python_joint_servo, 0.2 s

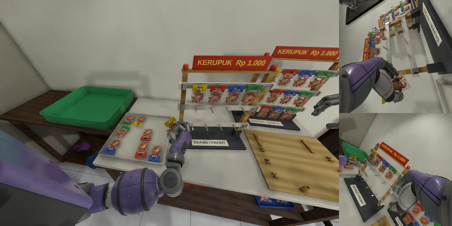R joints 94 54 -41 77 111 -67 -46, 615 -242 1043, 23 36 -91, 48 77 42, 30, tips 15 24 124, 21 69 125, 3 69 125, -12 70 121. L joints 33 29 -47 119 -74 -71 17, 492 192 885, 60 79 -13, -76 51 -40, 47, tips 15 -16 124, 24 -78 126, 6 -78 125, -10 -41 61. Torso joints 382. Base. Head 29 40. Camera 175 42 1271, 67 37 -64, 49 -87 0
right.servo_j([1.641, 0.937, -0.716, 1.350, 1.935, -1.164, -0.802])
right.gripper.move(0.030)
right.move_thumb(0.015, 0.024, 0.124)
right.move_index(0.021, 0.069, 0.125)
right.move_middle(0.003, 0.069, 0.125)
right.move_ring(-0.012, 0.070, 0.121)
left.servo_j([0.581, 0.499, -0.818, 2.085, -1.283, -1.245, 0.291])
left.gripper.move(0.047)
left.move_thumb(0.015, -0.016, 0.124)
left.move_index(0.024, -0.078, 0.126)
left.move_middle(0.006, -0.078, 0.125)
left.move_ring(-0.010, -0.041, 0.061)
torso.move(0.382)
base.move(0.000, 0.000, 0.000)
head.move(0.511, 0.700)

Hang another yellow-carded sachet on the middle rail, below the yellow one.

right.servo_j([1.640, 0.937, -0.717, 1.350, 1.935, -1.163, -0.803])
right.move_index(0.021, 0.070, 0.126)
right.move_middle(0.003, 0.070, 0.125)
right.move_ring(-0.013, 0.070, 0.122)
left.servo_j([0.651, 0.564, -0.892, 2.141, -1.135, -1.101, 0.064])
left.gripper.move(0.033)
left.move_thumb(0.015, -0.019, 0.124)
left.move_index(0.024, -0.075, 0.125)
left.move_middle(0.006, -0.076, 0.124)
head.move(0.512, 0.699)
